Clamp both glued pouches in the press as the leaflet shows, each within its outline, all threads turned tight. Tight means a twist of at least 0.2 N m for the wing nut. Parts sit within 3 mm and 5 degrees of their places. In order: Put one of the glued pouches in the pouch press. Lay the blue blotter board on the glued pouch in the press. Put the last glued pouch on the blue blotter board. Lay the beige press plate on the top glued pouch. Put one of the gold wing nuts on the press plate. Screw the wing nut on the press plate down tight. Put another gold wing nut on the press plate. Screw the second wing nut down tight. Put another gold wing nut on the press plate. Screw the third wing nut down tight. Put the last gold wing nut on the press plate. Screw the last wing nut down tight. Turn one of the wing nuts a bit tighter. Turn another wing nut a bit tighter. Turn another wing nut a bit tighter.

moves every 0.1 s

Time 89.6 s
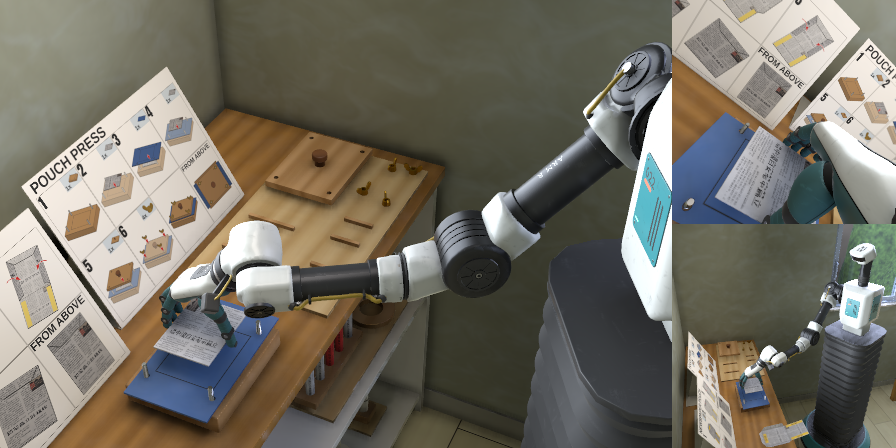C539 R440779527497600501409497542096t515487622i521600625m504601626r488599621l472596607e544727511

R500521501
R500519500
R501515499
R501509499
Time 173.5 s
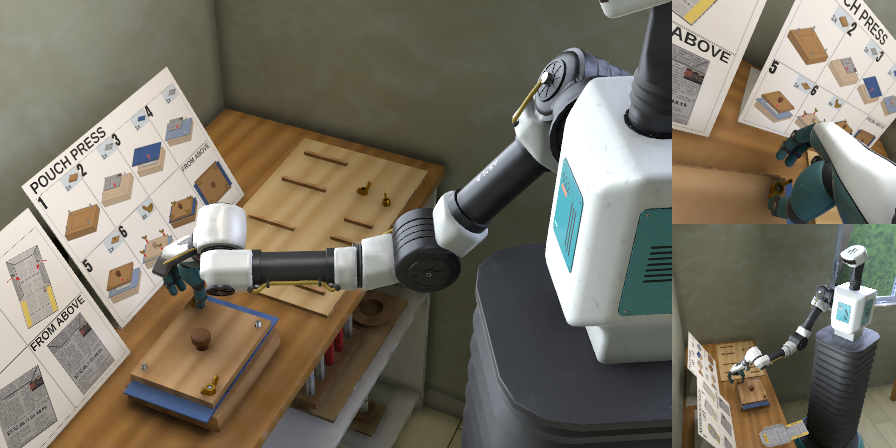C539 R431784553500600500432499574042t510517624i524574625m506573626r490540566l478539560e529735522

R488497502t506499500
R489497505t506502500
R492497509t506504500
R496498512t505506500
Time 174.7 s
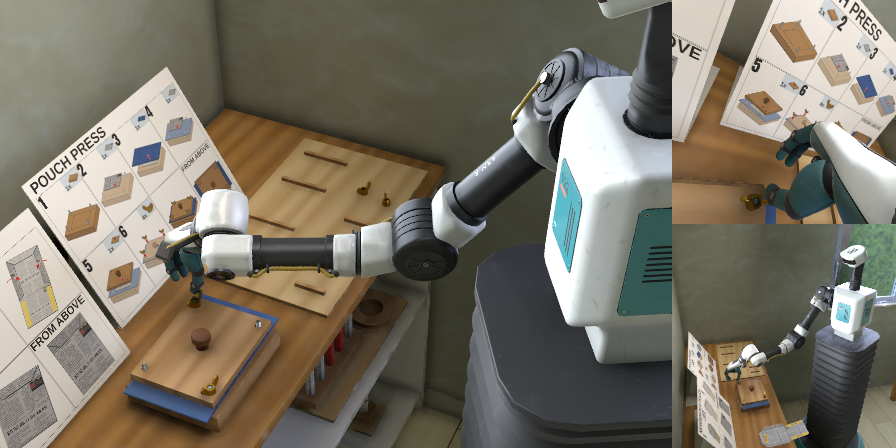C539 R433783561499600500433499574032t517527624i524574625m506573626r490540566l478539560e529734527

R512500489t494496500
R508500486t495494500
R503500484t496492501
R499500485t498491501
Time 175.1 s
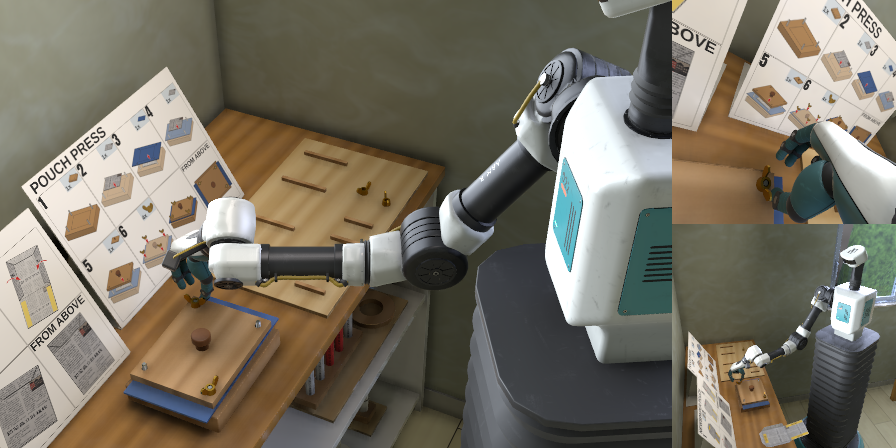C539 R435784556500600500433499574035t511524624i524574625m506573626r490540566l478539560e532737525

R494498487t501492501
R490498490t503494501
R488498494t504495501
R489497497t506497501
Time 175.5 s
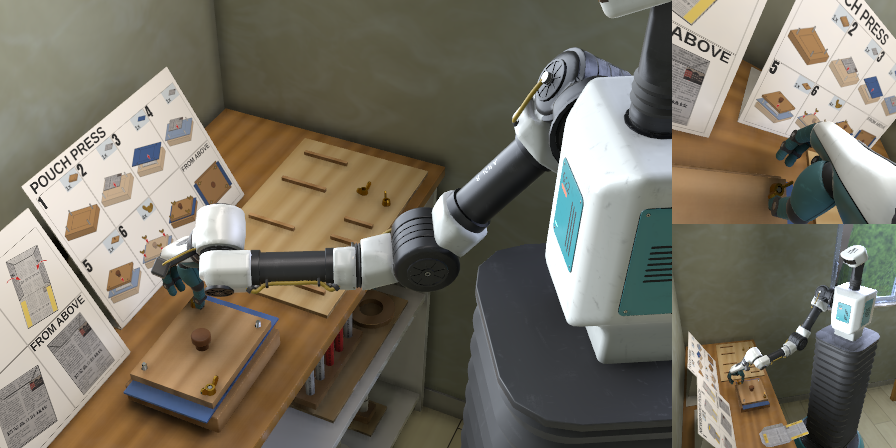C539 R431784553500600500433500574042t510516625i524574625m506573626r490540566l478539560e528735522

Rt507500500
Rt507502500
R500498499t506504500
Rt505505500
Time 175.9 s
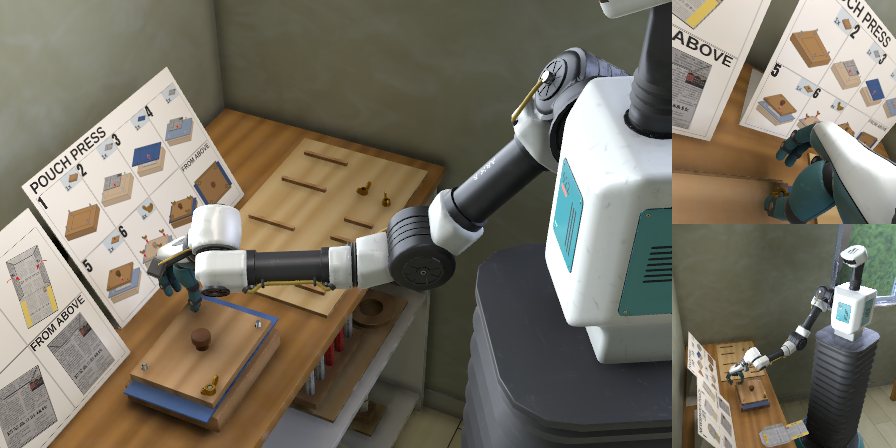C539 R430784553500600500432499574043t515515625i524574625m506573626r490540566l478539560e527734521

Rt504506499
Rt504506499
Rt503506499
hold
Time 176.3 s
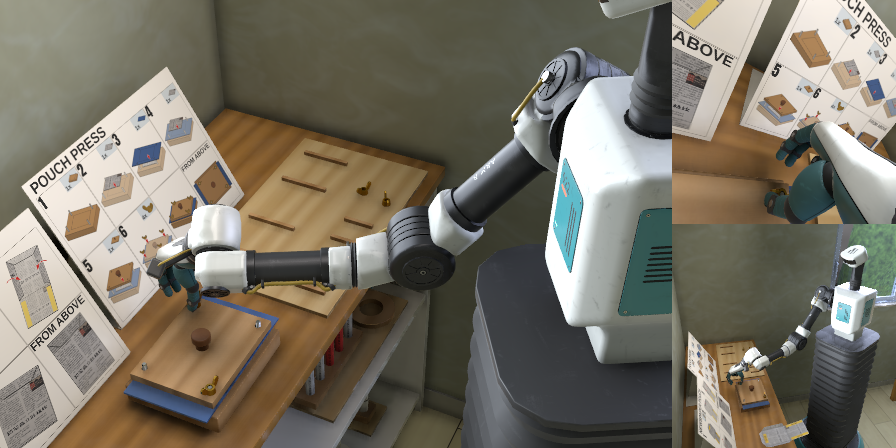C539 R430784553500600500432499574040t516518624i524574625m506573626r490540566l478539560e527734521

Rt502506500
hold
R500493500t500504500i500498500m500498500
R500484500t500513497i499493499m500493498r500501498l501500498
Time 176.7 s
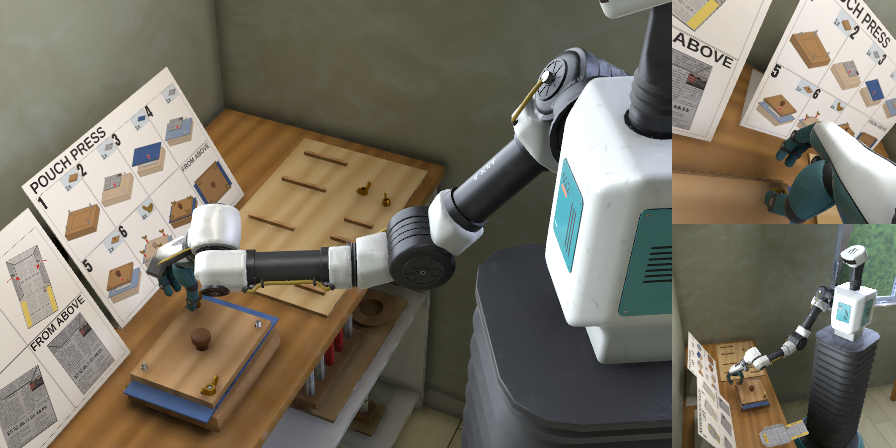C539 R430783553500600500432500574038t516520625i524572625m506572626r490540566l478539560e527734521

R504474506500501501500t501526493i499487497m500487496r500500497
R510468516501501502500t503535488i498484496m499485494r500500497l501501497
R520473527500501503500t502523492i499487497m499487496r500500497
R528482537500500504500t498482506i501508503m500508504r500500502l500500502
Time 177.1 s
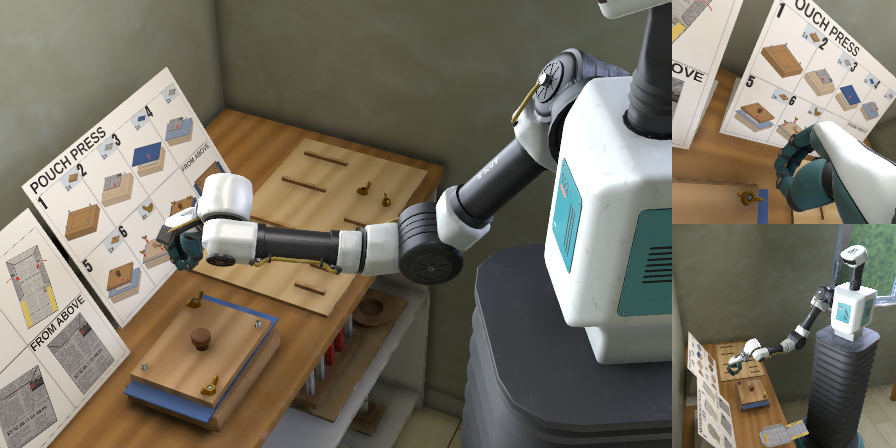C539 R435772561496600500433497575000t517549616i522558623m505556620r490540562l479540556e531736527

R534492543501500504500r500500502
R536500543501499503500i501509502r500500502l500500502
R536506542r500500502l500500501
R534510543500499500500
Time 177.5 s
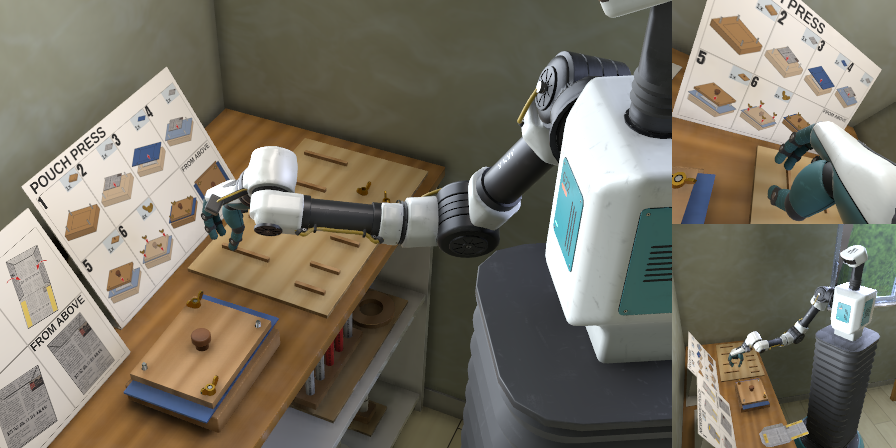C539 R449774580492600501433494574028t515526624i524568625m506568625r490540566l479539559e547739544

R533511544r500500501
R531510544501500500500
R529509546501500499500
R528509548
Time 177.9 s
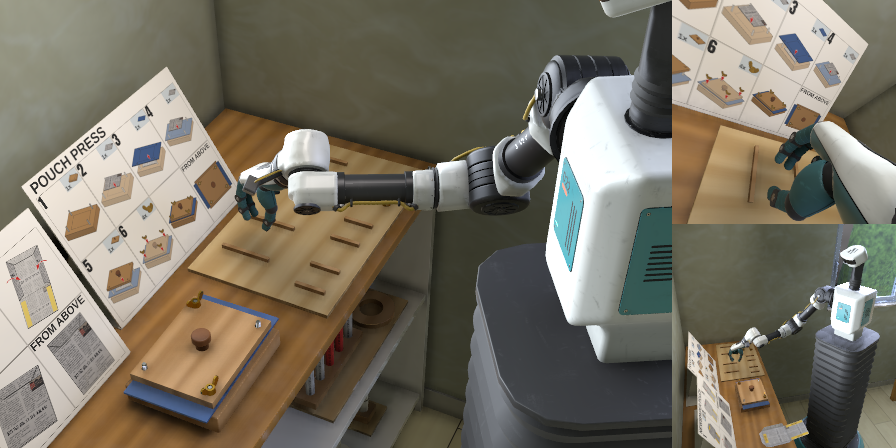C539 R461778599493600502432494573028t515525624i524568625m506568625r490540566l479539560e560734562

R527509549500500499500
R527511548500499498500
R526512547500499497500
R526513544500500497500
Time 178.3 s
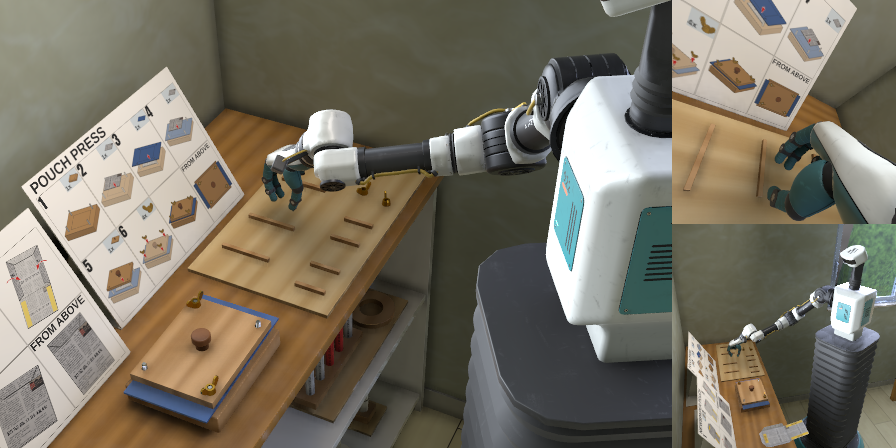C539 R472784620497600501431497572028t515525624i524568625m506568625r490540566l479539560e567725575

R524512539499500497500
R520509531
R513505520500501499500
R507502508
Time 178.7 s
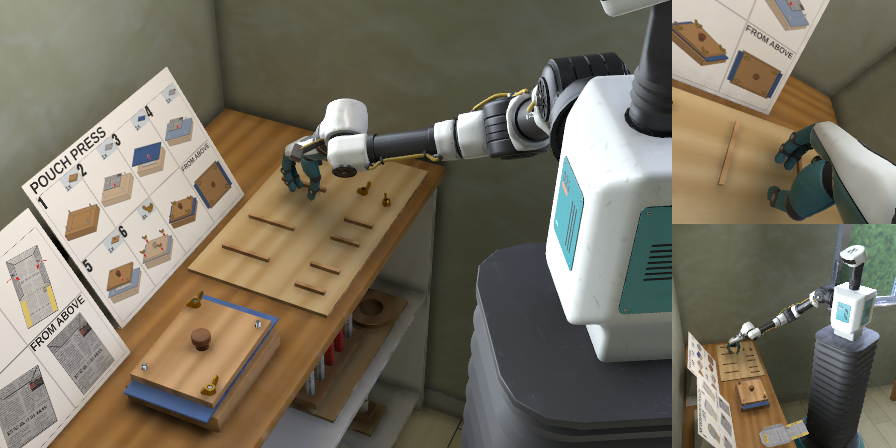C539 R479788631499600500431499573028t515525624i524568625m506568625r490540566l479539560e568720579

hold
hold
hold
hold
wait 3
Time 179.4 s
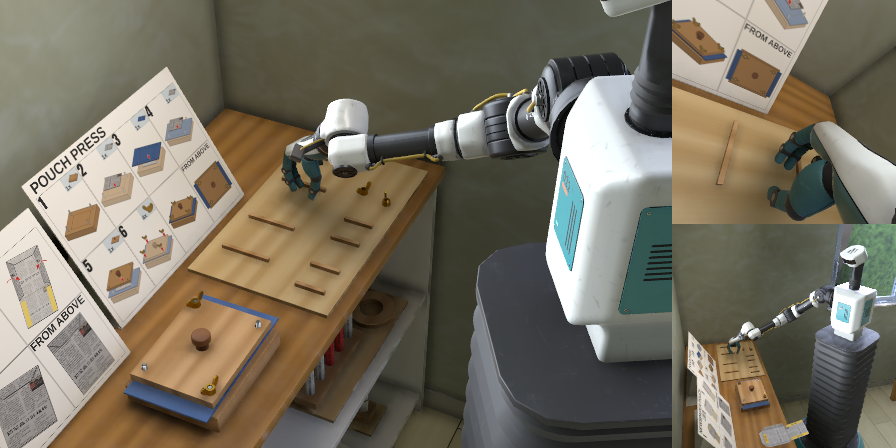C539 R479788631499600500432499573028t515525624i524568625m506568625r490540566l479539560e568720579

B498499500
R499499499 B492497500
R500499499 B482493500
B472489501
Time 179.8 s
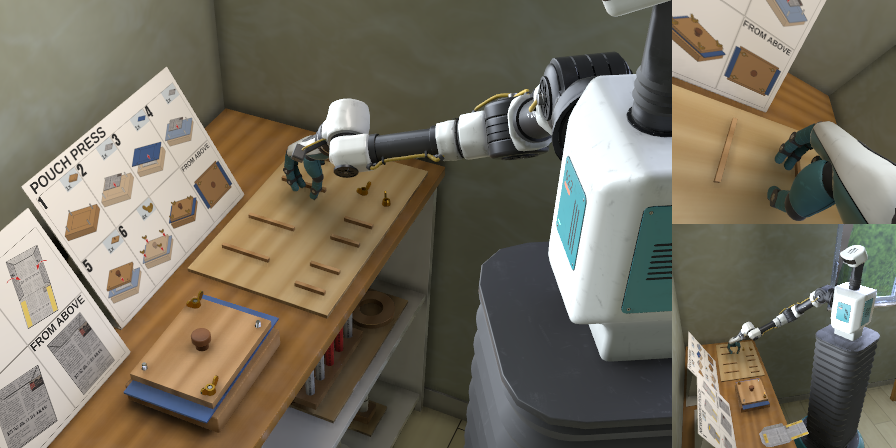C539 R481789633500600501432499573028t515525624i524568625m506568625r490540566l479539560e571721580

B464486501
B460484500
B459483500
B462485501
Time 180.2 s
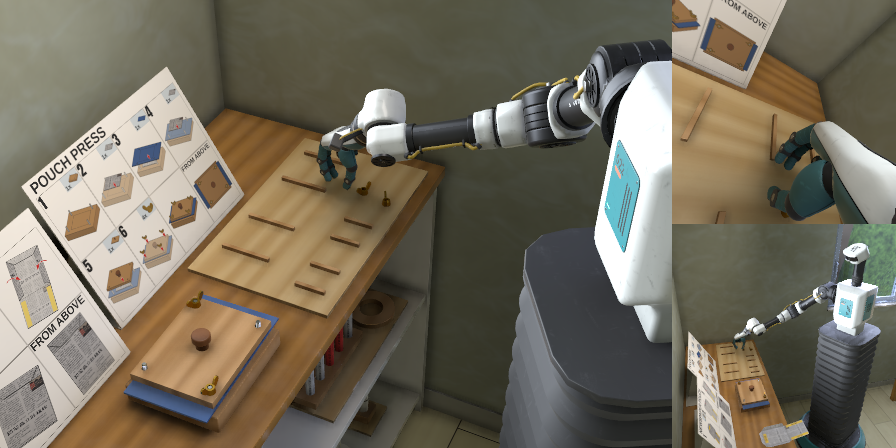C539 R499788641499600500431499573028t515525624i524568625m506568625r490540566l479539560e587721588

B466487501
B474490500
B483493500
hold
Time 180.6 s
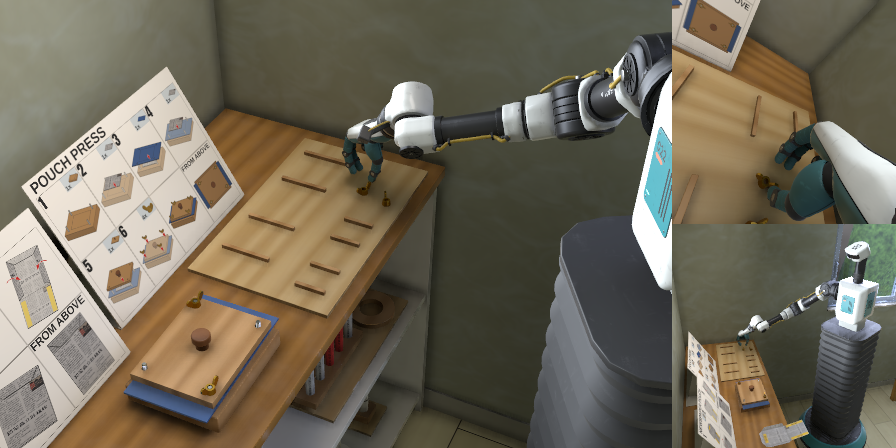C539 R510788645499600500431499573028t515525624i524568625m506568625r490540566l479539560e598721592

hold
hold
R500498499
hold
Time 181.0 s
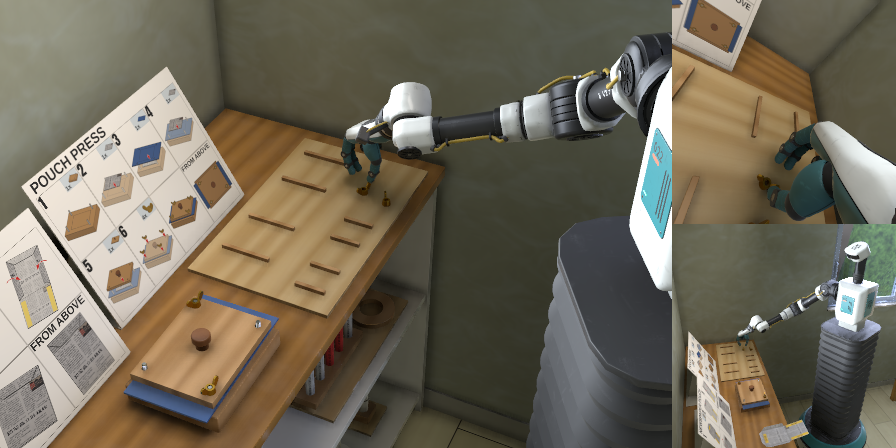C539 R508788645499600501431499573028t515525624i524568625m506568625r490540566l479539560e598721593

hold
hold
hold
hold
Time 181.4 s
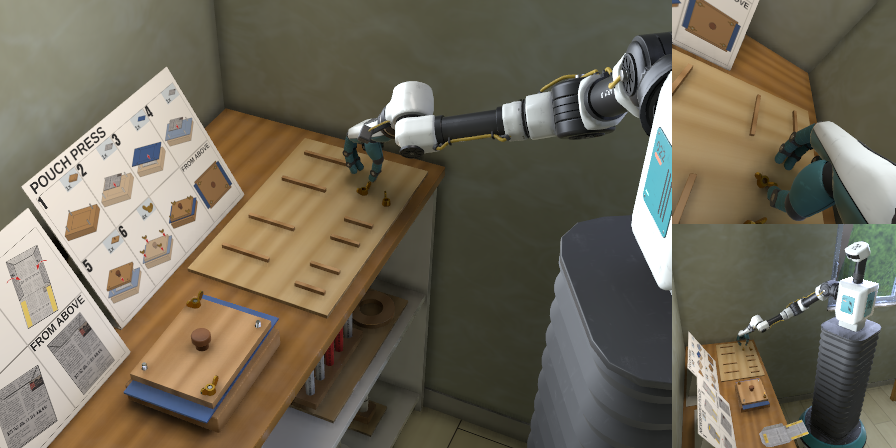C539 R509788645499600500431499573028t515525624i524568625m506568625r490540566l479539560e598721593

R499507498
R499516498500500499500
R500520498
R499517498
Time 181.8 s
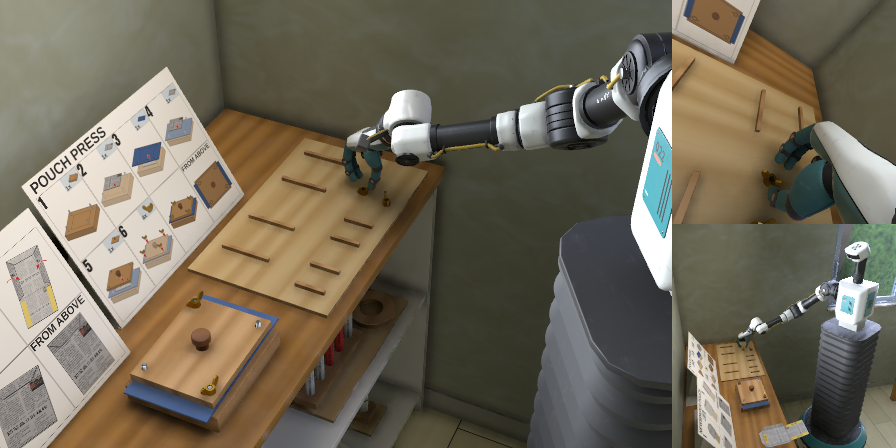C539 R509794645500600500431500573028t515525624i524568625m506568625r490540566l479539560e594724589

R500513498
R500509498
R501504499
hold
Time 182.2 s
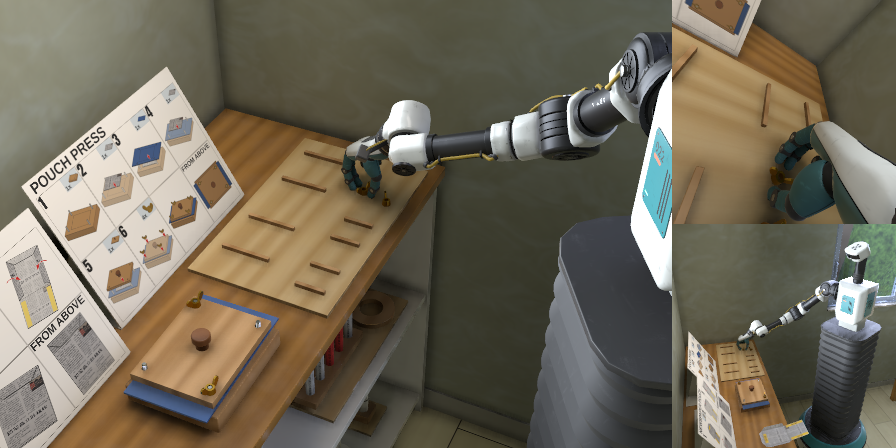C539 R509799645500600500431500573028t515525624i524568625m506568625r490540566l479539560e592726586

hold
Rt500505500i500495500m500495500
hold
Ri500495500m500495500
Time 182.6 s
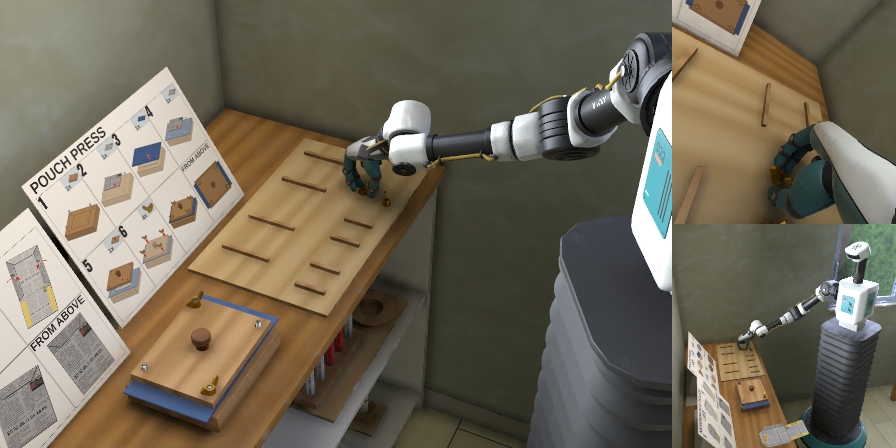C539 R509798645500600500431500573023t515527625i524564625m506564625r490540566l479539560e592726586

Rt500506500i500495500m500495500
Rt500506500i500495500m500495500
Rt500507500i500494500m500495500
Rt500508499i500494500m500495500
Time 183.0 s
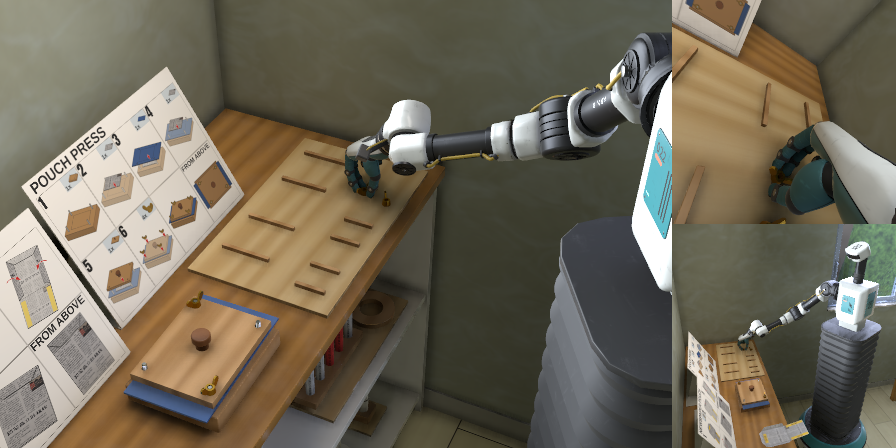C539 R509798645500600500431500573014t515529625i524558626m506558626r490540566l479539560e592726586

Rt500509499i500494500m500494500
Rt500509499i500494500m500494500
Rt500507498i499498499m500498499
Rt501512496i499497498m500497497r500501498l500500498
